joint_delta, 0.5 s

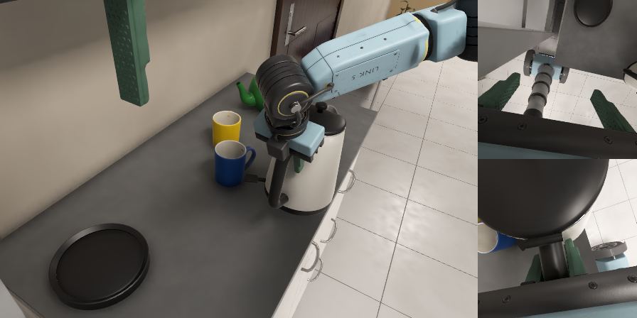R joints 98 78 -119 120 -115 89 -38, 330 -461 187, -4 -40 -92, -99 11 0, 24. L joints 129 5 -99 88 -51 88 -101, 354 -52 479, 0 0 -100, 0 -100 0, 110. Torso joints 462. Camera 184 43 592, 36 -70 -62, -86 -50 6

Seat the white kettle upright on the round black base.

R501447515580461512441476 L500502500503500499501500
